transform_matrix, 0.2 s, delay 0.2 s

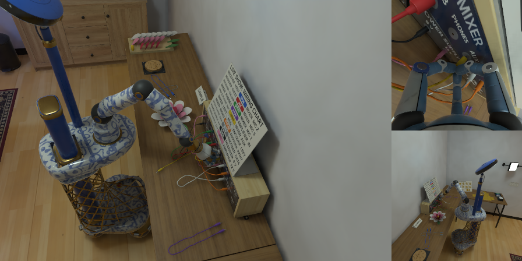R 516 -418 127, 62 -24 -75, 5 -94 34, 1, tips 0 -10 133, 5 3 130, -8 6 134. Base. Camera -140 -1165 1430, 38 56 -74, 86 -51 5
matrix: 0.787 0.046 0.615 0.516 0.244 -0.939 -0.242 -0.418 0.567 0.341 -0.750 0.127; gripper: 0.001; thumb: 0.000 -0.010 0.133; index: 0.005 0.003 0.130; middle: -0.008 0.006 0.134
base: 0.000 0.000 0.000

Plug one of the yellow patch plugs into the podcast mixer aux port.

matrix: 0.786 0.045 0.616 0.524 0.244 -0.939 -0.243 -0.420 0.568 0.341 -0.749 0.128; gripper: 0.000; thumb: 0.000 0.002 0.125; index: -0.005 -0.003 0.122; middle: 0.007 -0.004 0.121
